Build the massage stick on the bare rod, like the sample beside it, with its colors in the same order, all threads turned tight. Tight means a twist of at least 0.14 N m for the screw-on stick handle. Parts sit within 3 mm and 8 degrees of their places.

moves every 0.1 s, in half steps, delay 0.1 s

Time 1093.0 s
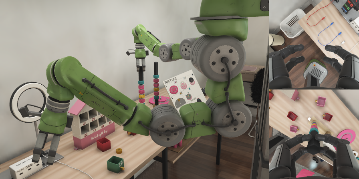C517 R507583624500600500485501599009t519486631i518512632m482512631r482487631e547544562 L434591396466594494482500598052t518534633i518467633m482466633r482534633e522572400

R504496495502390501500t499495500
R504496495500388500500i500502500
R502496496500388500500
R502498496502388501500
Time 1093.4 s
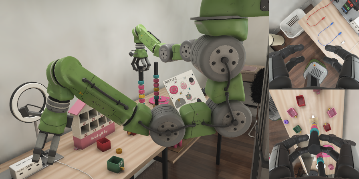C517 R508582623500600500425500566024t518480631i518520631m482519631r482480630e547544562 L434591396466594494482500598052t518534633i518467633m482466633r482534633e522572400

R502498495502386501500
R504498495500386500500
R504498495500386500500
R502498496500386500500
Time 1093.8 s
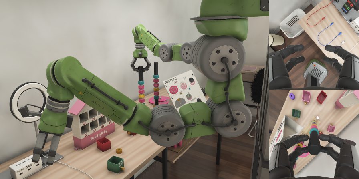C517 R508583623500600500402500478024t518480631i518520631m482520631r482480630e548543562 L434591396466594494482500598052t518534633i518467633m482466633r482534633e522572400

R502496496500386500500
R502496495502388501500
R502498495502388501500
R502498496500388500500
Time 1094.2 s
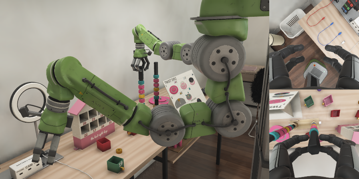C517 R508582623500600500442500418024t518480631i518520631m482520631r482480630e548542561 L434591396466594494482500598052t518534633i518467633m482466633r482534633e522572400

R502496496500388500500
R503496497502386501500
R503498497502388501500
R502498496500388500500
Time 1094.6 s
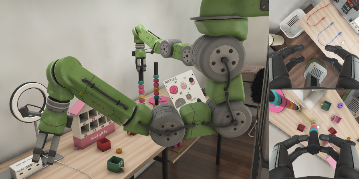C517 R508582623500600500522500403024t518480631i518520631m482520631r482480630e548538560 L434591396466594494482500598052t518534633i518467633m482466633r482534633e522572400

R502498496500388500500
R502496496499388502500
R502498495499388502500
R502496496502388501500
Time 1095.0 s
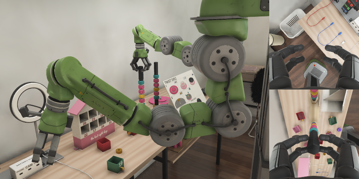C517 R508583623500600499587499451024t518480631i518520631m482520631r482480630e549534560 L434591396466594494482500598052t518534633i518467633m482466633r482534633e522572400

R502498496502388501500
R502498496502394501500
R503498497500434500500
R503498497500476500500
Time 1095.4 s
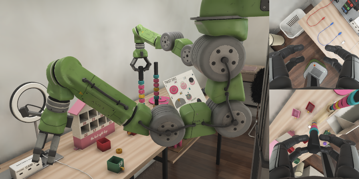C517 R508582623500600500596500530024t518480631i518520631m482520631r482480630e549529559 L434591396466594494482500598052t518534633i518467633m482466633r482534633e522572400

hold
hold
Rt500504500i500497500m500497500r500503500
Rt500507500i500495500m500494500r500505500
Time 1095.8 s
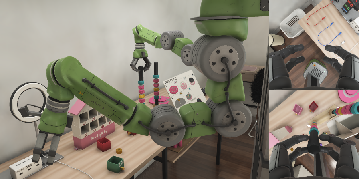C517 R508582624500600500592500540024t518480631i518520631m482520631r482480630e549528559 L434591396466594494482500598052t518534633i518467633m482466633r482534633e522572400

Ri500495500
Ri500495500m500494500r500505500
Rt500502500i500495500m500494500r500505500
Rt500502500i500495500m500494500r500505500
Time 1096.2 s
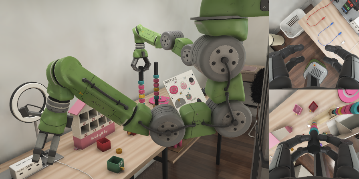C517 R508582623500600500592500539011t518487631i518514631m482513631r482486631e549528559 L434591396466594494482500598052t518534633i518467633m482466633r482534633e522572400

Rt500503500i500495500m500494500r500505500
Rt500504499i500495499m500494499r500505500
Rt500499499i500494499m500499499r500505500
Rr500505500
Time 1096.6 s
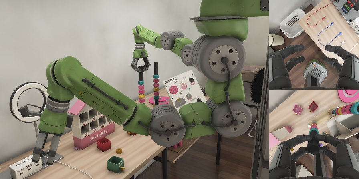C517 R508582624500600500592500539005t518488631i518510631m482508632r482490631e549528559 L434591396466594494482500598052t518534633i518467633m482466633r482534633e522572400

Rt500503498i500497498m500495497r500503498
Rt500508496i500493494m500490494r500508494
Rt500510495i500487491m500485491r500513491
Rt500510494i500485490m500484490r500515490
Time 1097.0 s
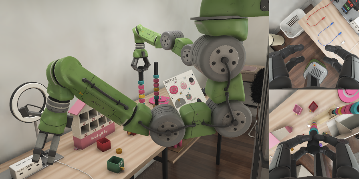C517 R508582623500600500592500539004t518489630i518509631m482508631r482491631e549528559 L434591396466594494482500598052t518534633i518467633m482466633r482534633e522572400

R502498496500504500500
R502498495500526500500e497518503 Le497498501
R502498495500554500500
R502498496500582500500
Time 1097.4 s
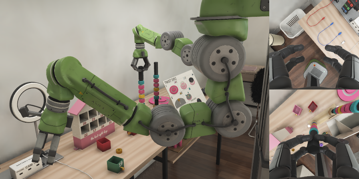C517 R508582623500600500595500532004t518489630i518509631m482508631r482491631e549530559 L434591396466594494482500598052t518534633i518467633m482466633r482534633e522572400

R502498496500600500500
R502498496500608500500
R502498496500610500500
R502498496500612500500
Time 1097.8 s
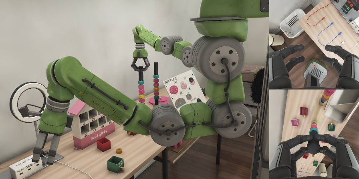C517 R508583623500600500590500455004t518489630i518509631m482508631r482491631e549536560 L434591396466594494482500598052t518534633i518467633m482466633r482534633e522572400

R502498495500612500500
R502498495498610499500
R502498496498610499500
R503498497500612500500
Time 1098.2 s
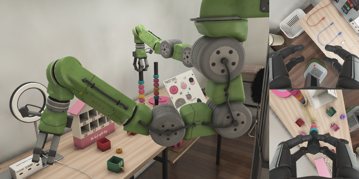C517 R508583623500600500538500408004t518489630i518509631m482508631r482491631e548539560 L434591396466594494482500598052t518534633i518467633m482466633r482534633e522572400

R504498495500610500500
R504498495500610500500
R503498497498612499500
R502498496498612499500
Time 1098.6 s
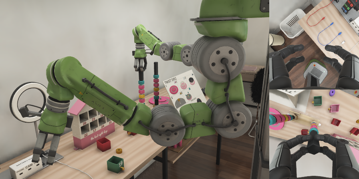C517 R508583623500600500449500414004t518489630i518509631m482508631r482491631e548543561 L434591396466594494482500598052t518534633i518467633m482466633r482534633e522572400

R502498495500612500500
R504498495500610500500r500514491
R504498495498610499500
R504498495498612499500
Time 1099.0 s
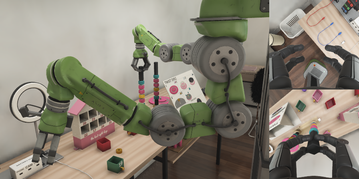C517 R508583623500600500402500478004t518489630i518509631m482508631r482491631e548544562 L434591396466594494482500598052t518534633i518467633m482466633r482534633e522572400

R502498495500610500500
R502498495500610500500
R502498495498612499500
R502498495498612499500
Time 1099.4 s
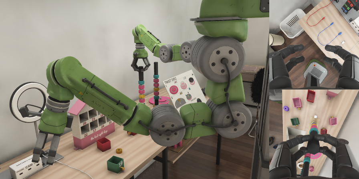C517 R508583623500600500418500557004t518489631i518508631m482508631r482491631e547545562 L434591396466594494482500598052t518534633i518467633m482466633r482534633e522572400

R502498496500610500500
R502498496500610500500
R502498495500604500500
R504498495500566500500
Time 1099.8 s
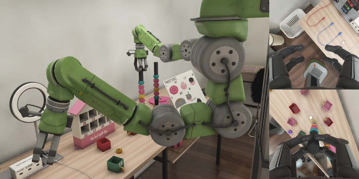C517 R508583624500600500475500597004t518489631i518508631m482508631r482491631e547545562 L434591396466594494482500598052t518534633i518467633m482466633r482534633e522572401

R503498497500524500500
hold
R502498495
hold
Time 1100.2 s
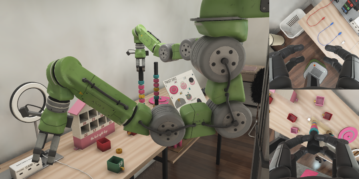C517 R508583624500600499504501600004t518489631i518508631m482508631r482491631e547545562 L434591396466594494482500598052t518534633i518467633m482466633r482534633e522572400

hold
R502498496500498500500t500508496i500489493m500488493r500510494
R502498496500496500500t500503499i500496498m500495498r500504498
R502498495502494501500t500499500i500501500m500501500r500499500
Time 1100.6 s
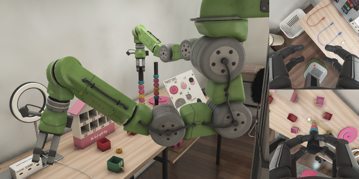C517 R507583624500600499503501600004t518489631i518509631m482508631r482491631e547544562 L434591396466594494482500598052t518534633i518467633m482466633r482534633e522572400

R502498495502490501500t500498500
R504498495500476500500t500497500i500502500m500503500r500498500
R504498495500456500500t500497500i500503500m500503500r500497500
R503498497500430500500t500494500i500507500m500508500r500493500
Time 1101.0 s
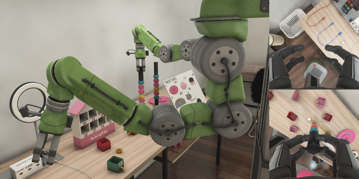C517 R508583623500600500489500599008t518487631i518511631m482509631r482489631e547545562 L434591396466594494482500598052t518534633i518467633m482466633r482534633e522572400

R502498496500408500500t500492500i500511499m500510500r500490499
R502496495500398500500t500494500i500508499r500493499
R502498495500396500500t500498500i500504500
R502496496502396501500t500501500r500499500
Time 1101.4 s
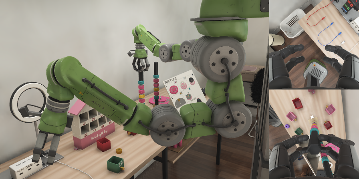C517 R508583623500600500430500571025t518479631i518520631m482519631r482481630e547545562 L434591396466594494482500598052t518534633i518467633m482466633r482534633e522572400

R502498495499394502500
R502498495500394500500
R503496497502396501500
R504498495500396500500
